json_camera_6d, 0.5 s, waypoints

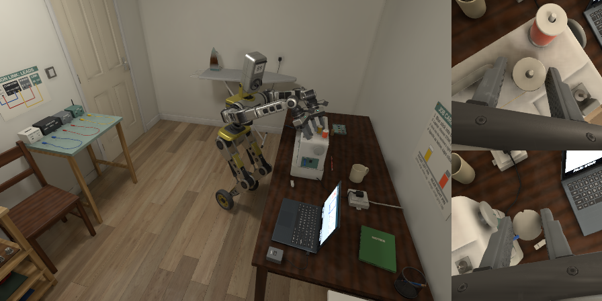R 452 -79 1360, 51 84 21, -53 49 -69, 32. L 569 -133 1528, 29 96 4, -88 28 -38, 45. Base. Camera 1090, -3 -82 -57
{"right": {"position": [0.452, -0.079, 1.360], "rotation": [0.681, -0.242, -0.692, -0.529, 0.491, -0.692], "gripper": 0.032}, "left": {"position": [0.569, -0.133, 1.528], "rotation": [0.371, -0.077, -0.925, -0.882, 0.284, -0.377], "gripper": 0.045}, "base": [0.000, 0.000, 0.000]}

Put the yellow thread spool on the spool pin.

{"right": {"position": [0.500, -0.125, 1.417], "rotation": [0.681, -0.242, -0.691, -0.529, 0.490, -0.693], "gripper": 0.000}, "left": {"position": [0.560, -0.177, 1.527], "rotation": [0.371, -0.076, -0.925, -0.882, 0.284, -0.377], "gripper": 0.052}, "base": [0.000, 0.000, 0.000]}
